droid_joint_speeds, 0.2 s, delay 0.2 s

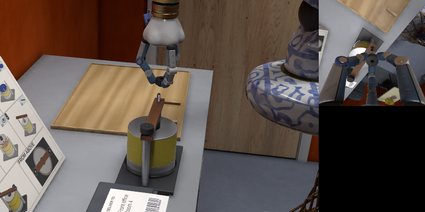R joints -15 34 37 89 -22 64 -126, 440 324 997, 0 0 -100, -100 -4 0, 24, tips 0 -19 146, 18 10 146, -17 10 145. Torso joints 535. Base. Camera 309 1409 1459, 11 -89 -44, -99 -14 5

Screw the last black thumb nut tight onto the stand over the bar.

[0.02, 0.06, 0.00, 0.01, -0.04, -0.04, -0.10, 0.94, 0.000, 0.000, 0.000, 0.000, 0.000, 0.000, 0.000, 0.000, 0.000, 0.000, 0.000, 0.000, 0.00]
